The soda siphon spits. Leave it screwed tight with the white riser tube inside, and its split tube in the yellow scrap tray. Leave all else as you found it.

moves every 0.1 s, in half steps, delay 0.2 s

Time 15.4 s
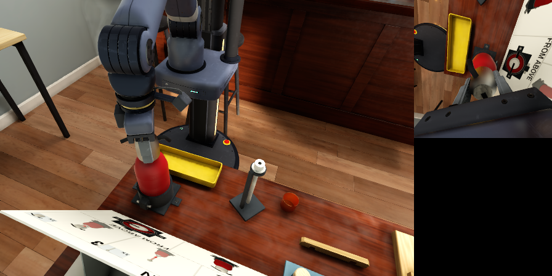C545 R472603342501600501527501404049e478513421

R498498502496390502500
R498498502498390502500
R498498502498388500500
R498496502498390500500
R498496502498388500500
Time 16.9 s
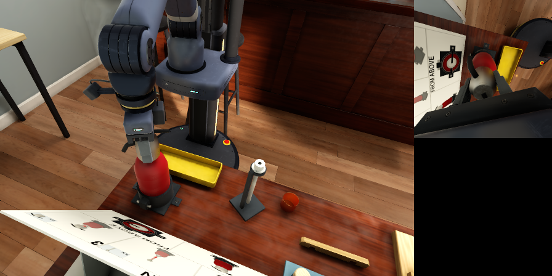C545 R472603342501600501476499597049e478513421

R498492502498392500500
R498492502498408500500
R500492502498430500500
R500492502498460500500
hold
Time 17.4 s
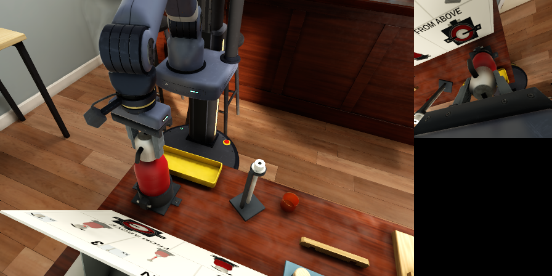C545 R472603342500600501407500538049e478513421

hold
hold
R498494502498500500512
R498492502498504500500
R500468504498518500500
R500444504500530500500
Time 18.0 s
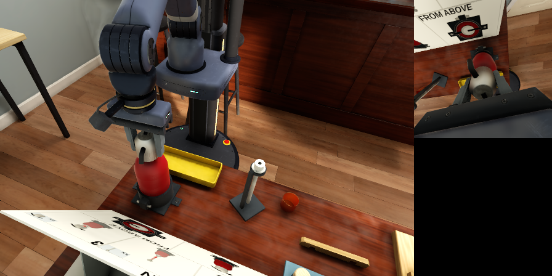C545 R472603342500600501404500527051e478512421

R500428504500538500500
R498432504500544498500
R500458504500568498500
R500484504500594498500
R500498502500604498500
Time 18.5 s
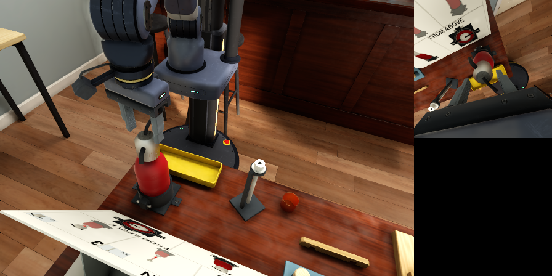C545 R472589342500600500415500553061e478509425

R498498502500608498500
R498500502500606500500
R500498504500610500500
R500498504500608498500
R498498502500608498500
